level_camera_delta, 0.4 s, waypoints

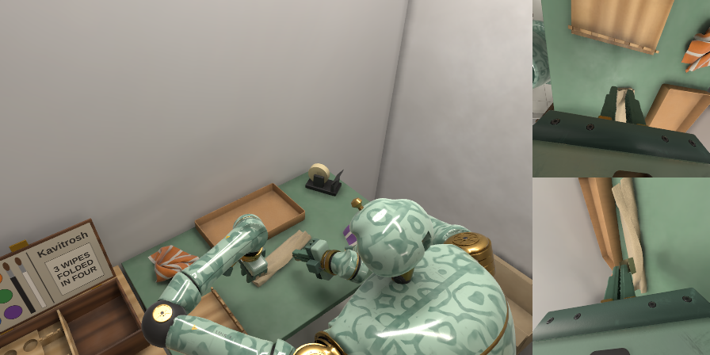R 59 1004 847, -67 44 60, 33 90 -30, 1. L -88 967 746, -10 98 15, -57 -18 80, 16. Base. Camera 1087, -2 64 77, 100 4 0

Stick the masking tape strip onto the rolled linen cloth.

R500500500500499499499 L501501519497494492495 B500500500
